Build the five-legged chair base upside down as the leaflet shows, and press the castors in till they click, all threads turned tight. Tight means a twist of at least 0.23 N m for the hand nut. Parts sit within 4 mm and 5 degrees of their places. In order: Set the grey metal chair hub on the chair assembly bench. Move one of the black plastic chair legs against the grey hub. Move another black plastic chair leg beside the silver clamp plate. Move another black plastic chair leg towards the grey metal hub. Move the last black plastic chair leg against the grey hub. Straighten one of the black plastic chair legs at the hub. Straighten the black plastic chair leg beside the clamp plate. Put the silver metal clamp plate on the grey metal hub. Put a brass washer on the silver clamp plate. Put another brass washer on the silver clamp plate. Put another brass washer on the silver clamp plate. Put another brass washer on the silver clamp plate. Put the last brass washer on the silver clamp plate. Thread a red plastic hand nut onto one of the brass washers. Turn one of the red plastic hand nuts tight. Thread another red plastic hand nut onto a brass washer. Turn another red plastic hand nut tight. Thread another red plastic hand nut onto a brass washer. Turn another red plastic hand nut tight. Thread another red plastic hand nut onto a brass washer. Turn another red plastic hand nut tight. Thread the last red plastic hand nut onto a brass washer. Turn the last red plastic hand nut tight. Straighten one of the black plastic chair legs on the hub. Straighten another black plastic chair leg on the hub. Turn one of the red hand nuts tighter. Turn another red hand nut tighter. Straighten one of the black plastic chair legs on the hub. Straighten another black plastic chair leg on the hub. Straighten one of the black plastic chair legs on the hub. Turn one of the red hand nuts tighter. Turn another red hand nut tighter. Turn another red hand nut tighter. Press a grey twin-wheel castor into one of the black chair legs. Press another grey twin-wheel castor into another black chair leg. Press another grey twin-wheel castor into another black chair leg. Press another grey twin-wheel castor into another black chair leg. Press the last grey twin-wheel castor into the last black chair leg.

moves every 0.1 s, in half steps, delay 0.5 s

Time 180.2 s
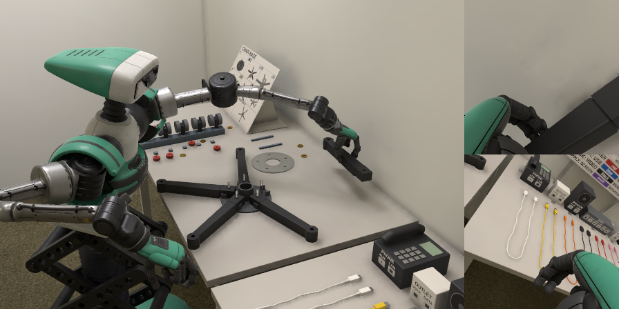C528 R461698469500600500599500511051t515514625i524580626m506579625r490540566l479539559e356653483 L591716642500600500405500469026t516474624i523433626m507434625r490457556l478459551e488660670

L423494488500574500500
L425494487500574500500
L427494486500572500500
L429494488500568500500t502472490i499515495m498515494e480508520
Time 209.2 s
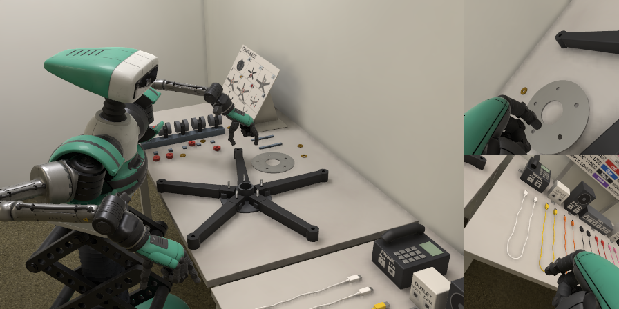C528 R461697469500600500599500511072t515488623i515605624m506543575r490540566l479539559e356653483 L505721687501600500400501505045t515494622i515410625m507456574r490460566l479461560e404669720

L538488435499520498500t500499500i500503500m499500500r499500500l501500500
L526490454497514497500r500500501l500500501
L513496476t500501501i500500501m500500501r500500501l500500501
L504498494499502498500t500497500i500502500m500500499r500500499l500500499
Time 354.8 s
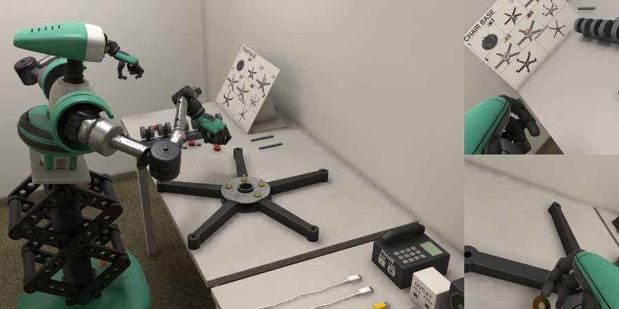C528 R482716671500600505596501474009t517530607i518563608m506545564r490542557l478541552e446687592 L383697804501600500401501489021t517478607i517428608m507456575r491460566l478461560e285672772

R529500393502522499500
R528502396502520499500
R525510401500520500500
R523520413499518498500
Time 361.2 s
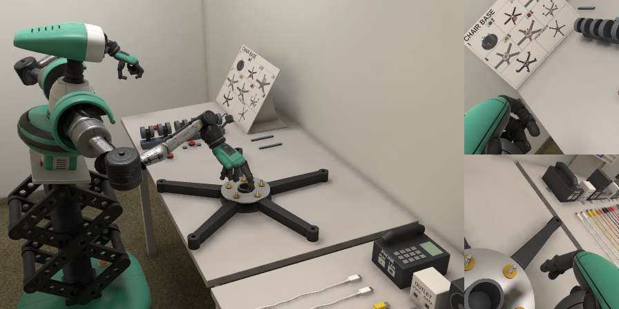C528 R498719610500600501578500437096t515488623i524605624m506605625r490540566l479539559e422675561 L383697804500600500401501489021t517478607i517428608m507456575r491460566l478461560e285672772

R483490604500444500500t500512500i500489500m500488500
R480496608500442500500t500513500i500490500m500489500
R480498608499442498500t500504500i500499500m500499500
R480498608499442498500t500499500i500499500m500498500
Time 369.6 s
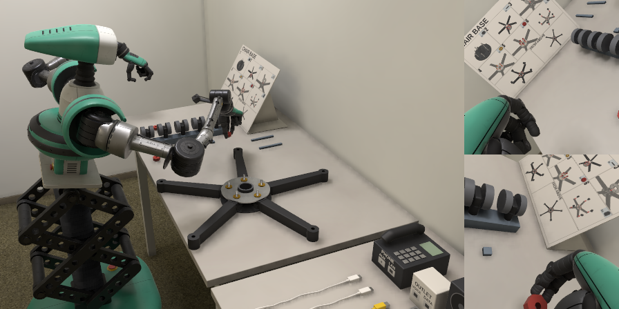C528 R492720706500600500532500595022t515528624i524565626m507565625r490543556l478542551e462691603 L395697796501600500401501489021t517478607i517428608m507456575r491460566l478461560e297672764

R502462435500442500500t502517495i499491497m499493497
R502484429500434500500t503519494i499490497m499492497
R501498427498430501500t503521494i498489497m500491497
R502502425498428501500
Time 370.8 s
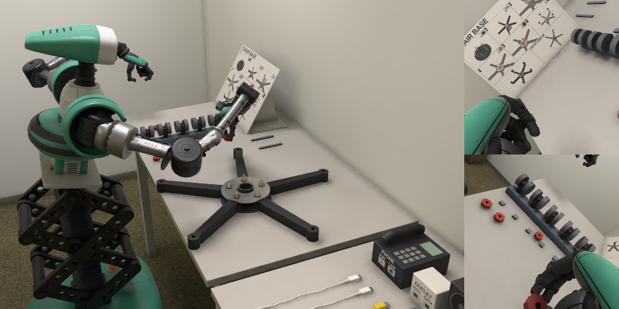C528 R492709675498600501437498578021t516529624i524565625m506564625r490543556l478542551e462687596 L395697795501600500401501489021t517478607i517428608m507456575r491460566l478461560e297672764

R500500430496430500500e500402483
R499500428496430501500e495396487
R500500425497428503500e488402491
R501502423497430503500e484416491
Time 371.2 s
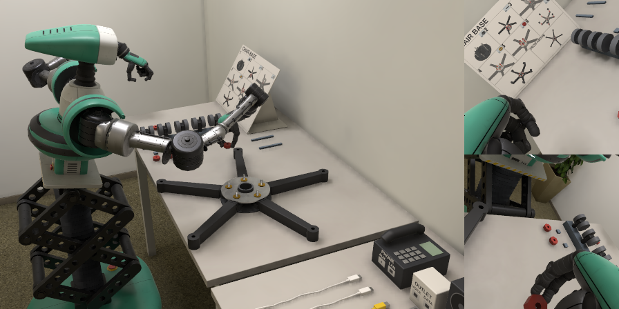C528 R492709660498600500407498538021t515528624i524565625m506564625r490543556l478542551e463681596 L395697795501600500401501489021t517478607i517428608m507456575r491460566l478461560e297672764

R500504425496430501500e482432485
R499516428496434500500e480462475
R499528441496444500500e488490473
R502536459498460501500e494506479
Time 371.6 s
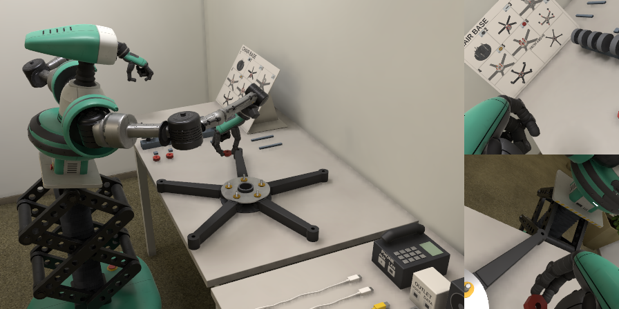C528 R492709645498600498401498488021t515528624i524565625m506564625r490543556l478542551e463663593 L395697795500600500401501489021t517478607i517428608m507456575r491460566l478461560e297672764

R502532476498478501500
R500518489498490501500
hold
hold
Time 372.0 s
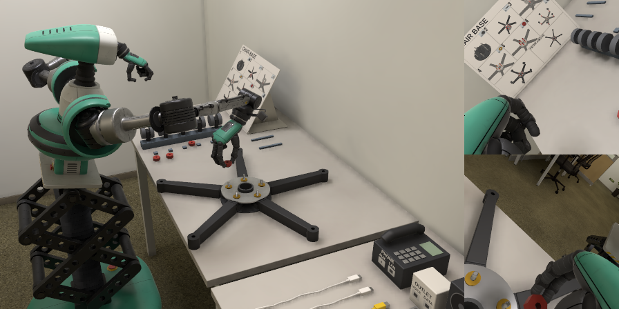C528 R491712630500600496418498443021t515528624i524565625m506564625r490543556l478542551e459649589 L395697795500600500401501489021t517478607i517428608m507456575r491460566l478461560e297672764

R501512502502502499500
R503526503
R503526501
R500518500502500499500
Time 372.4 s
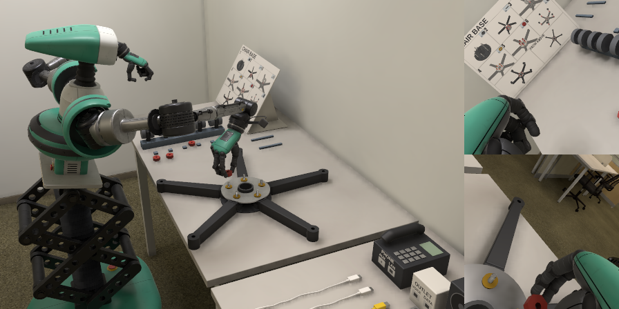C528 R492717626499600496427497432021t515528624i524565625m506564625r490543556l478542551e458651586 L395697795500600500401501489021t517478607i517428608m507456575r491460566l478461560e297672764

R498514501
R498510501
R500508500
R500508500
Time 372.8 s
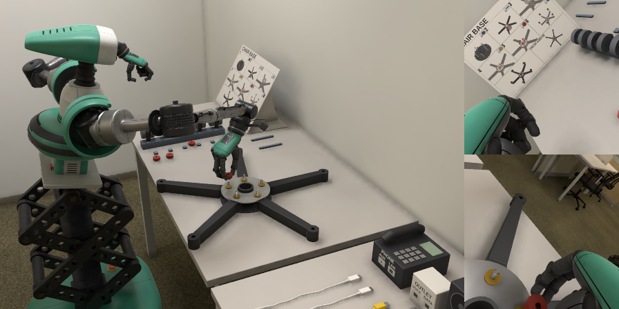C528 R492720626500600496427497432021t515528624i524565625m506564625r490543556l478542551e459652586 L395697795501600500401501489021t517478607i517428608m507456575r491460566l478461560e297672764

hold
hold
hold
R500506500
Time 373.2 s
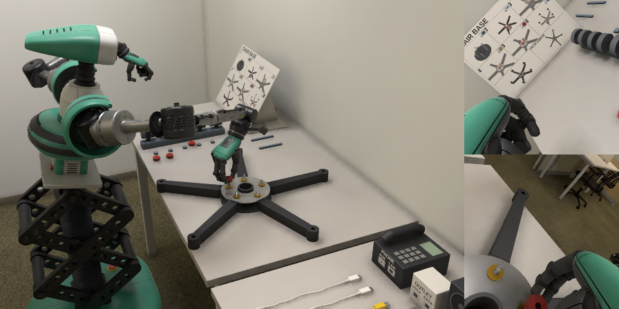C528 R492723626500600497427498432021t515528624i524565625m506564625r490543556l478542551e459653586 L395697795501600500401501489021t517478607i517428608m507456575r491460566l478461560e297672764

R500512500501500502500
R499514498
R500510500
R498506501
R498506501500504500500
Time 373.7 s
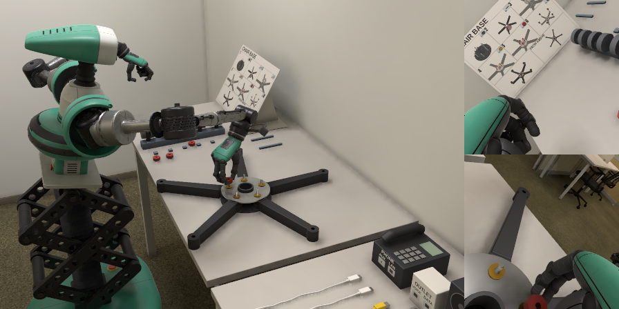C528 R492724626500600497427498432021t515528624i524565625m506564625r490543556l478542551e459654586 L395697795500600500401501489021t517478607i517428608m507456575r491460566l478461560e297672764

R500504500500528500500e500500500
R500504500500556500500
R500504500500586500500
R500504500503606501500e490516467
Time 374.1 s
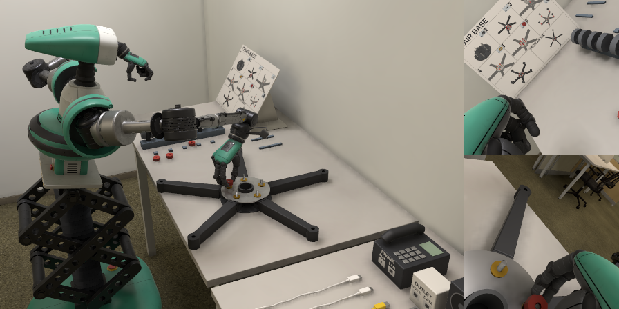C528 R492726626499600497427498432021t515528624i524565625m507564625r490543556l478542551e460655587 L395697795501600500401501489021t517478607i517428608m507456575r491460566l478461560e297672764

R500504500503614501500
R502504499502616499500
R502502499502618499500
R502502499502618499500
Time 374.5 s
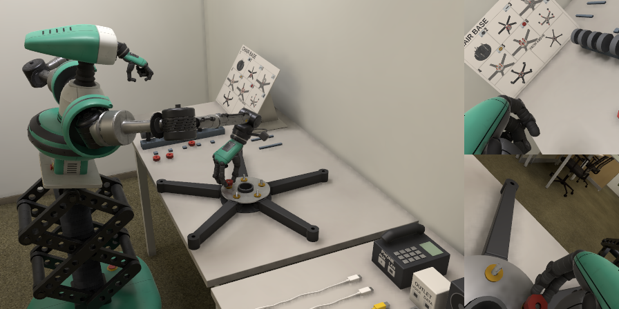C528 R492726626499600497415498448021t515528624i524565625m507564624r490543556l478542551e460655586 L395697795501600500401501489021t517478607i517428608m507456575r491460566l478461560e297672764

R502502499503616501500
R503500497503616501500t504521493i498489497
R503500497502618499500
R501500497501616497500
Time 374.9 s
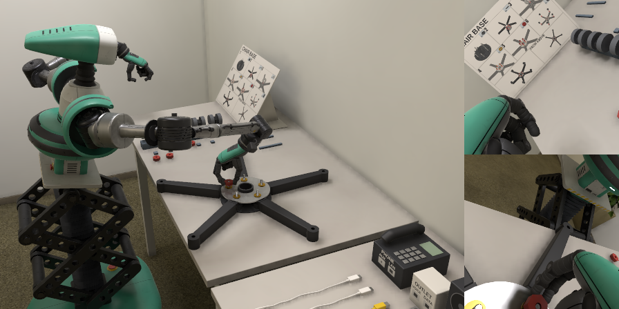C528 R492726626498600498401498513021t515528624i524564625m507564624r490543556l478542551e456659577 L395697795501600500401501489021t517478607i517428608m507456575r491460566l478461560e297672764

R501498497503610497500
R501498497504604499500
R501498497504598499500
R501498497501592497500
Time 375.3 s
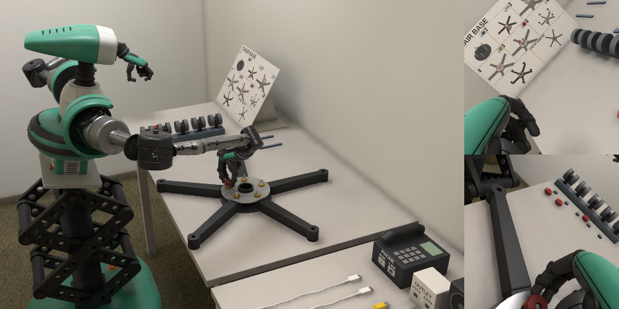C528 R493727626497600500443498582021t515528624i524564625m507564624r490543556l478542551e443663560 L395697795501600500401501489021t517478607i517428608m507456575r491460566l478461560e297672764

R499496498501590497500
R500496500502590499500
R500496500502588499500t501520494m499492497
R500496500504592499500
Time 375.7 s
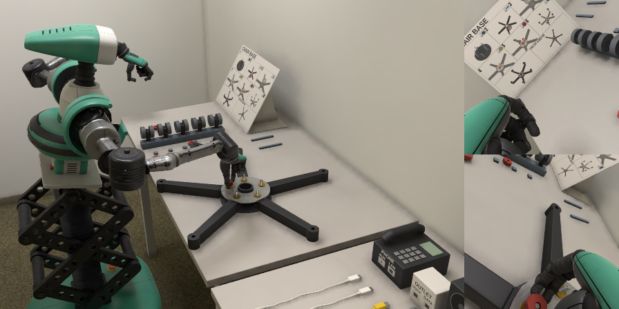C528 R493727626498600502530499595021t516529624i525565625m507564625r490543556l478542551e426669547 L395697795501600500401501489021t517478607i517428608m507456575r491460566l478461560e297672764

R500496500502600499500
R501496502502606499500e585472545
R501498502502610499500
R500498500500614500500e606456585
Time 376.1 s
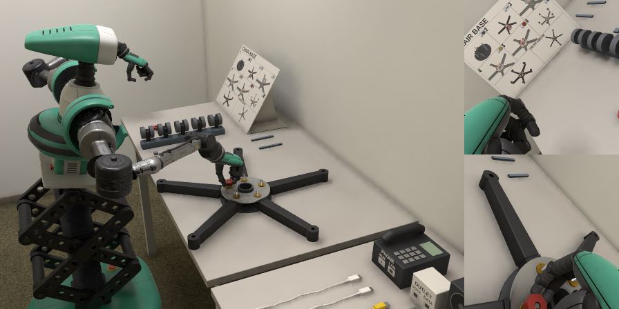C528 R492727625500600502577499564021t517529624i525565625m507564625r490543556l478542551e420671544 L395697795500600500401501489021t517478607i517428608m507456575r491460566l478461560e297672764

R501500502501616502500e599456596
R501500502499616503500
R500500500500616504500e567484590
R500502500500616504500t505521493e553492581
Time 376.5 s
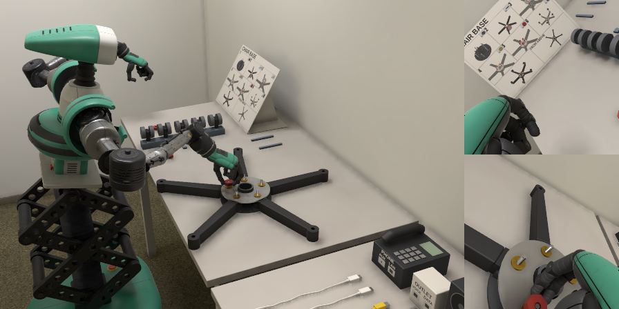C528 R492727625501600502600499500021t515529624i524565625m506564625r490543556l478542551e430668549 L395697795501600501401501489021t517478607i517428608m507456575r491460566l478461560e297672764

R499502503500616504500e537474572
R499502503500598504500e524464559
R498502501501556502500
hold
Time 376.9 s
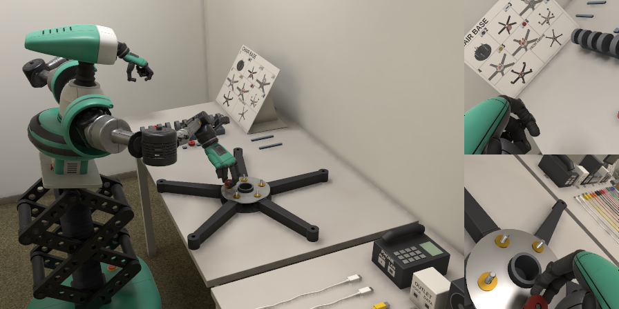C528 R492727625504600500560498420021t514528624i524564625m506564625r490543556l478542551e449661567 L395697796501600501401501489021t517478607i517428608m507456575r491460566l478461560e297672764

hold
Ri497487496
Rt502512497i498492498m500495499
Rt500502500i500499500m500499500
